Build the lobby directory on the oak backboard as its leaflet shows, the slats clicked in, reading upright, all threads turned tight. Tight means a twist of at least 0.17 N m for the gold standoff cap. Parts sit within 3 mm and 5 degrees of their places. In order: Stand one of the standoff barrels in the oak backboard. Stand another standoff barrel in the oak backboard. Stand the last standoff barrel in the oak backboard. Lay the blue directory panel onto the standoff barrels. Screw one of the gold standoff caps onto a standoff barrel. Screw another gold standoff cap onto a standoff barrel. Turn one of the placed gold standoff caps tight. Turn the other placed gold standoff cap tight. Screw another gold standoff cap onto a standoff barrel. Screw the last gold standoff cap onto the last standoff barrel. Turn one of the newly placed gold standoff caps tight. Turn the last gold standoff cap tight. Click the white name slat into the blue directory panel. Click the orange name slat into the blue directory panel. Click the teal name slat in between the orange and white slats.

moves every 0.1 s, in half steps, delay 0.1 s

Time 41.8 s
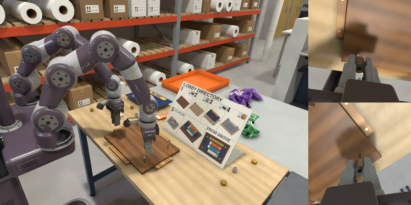C527 R494654433500600500519500402018e459537423 L453654484500600500563500422018e407542483

R472530496 L479530491
R478528497 L484528493
R490520501 L494520498
R496514500 L498514500
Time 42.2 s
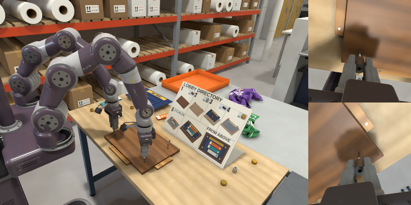C527 R490660432500600500519500402018e461540424 L450660483500600501563501422018e409545482

R498508500 L498510500
R498506500 L496506500
R496504500 L496504500
R496502500 L498502500
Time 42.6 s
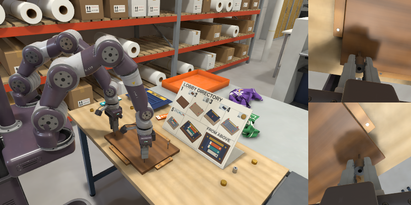C527 R490662432500600500519500402018e462541424 L450662483500600501563500422018e410546482

hold
R498498500
hold
R498500500 L498500500
R498514500e516508505 L498514500e500502500
R498528500e514508505 L498528500e516520501
